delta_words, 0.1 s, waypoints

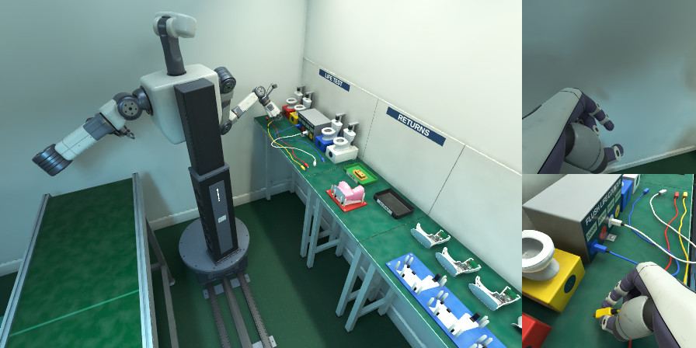R 112 843 1631, 41 82 39, 45 19 -87, 1, tips 10 35 125, 16 56 126, 7 45 63, -10 43 56, -22 42 51. L -731 769 1312, 51 82 26, 45 0 -89, 12, tips 15 -28 124, 15 -65 125, 6 -44 74, -10 -40 66, -22 -39 59. Base. Camera 894, -1 63 78, 100 2 0

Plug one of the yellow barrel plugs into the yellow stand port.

R left 13 away 13 tipnear 1 ccw 14 tipright 2 close 1t506517495i502484494m500500500r500499500l500500500 L right 0 tipaway 1 open 1t500500500i499499500m500500500r500500500l501500500 B500500500
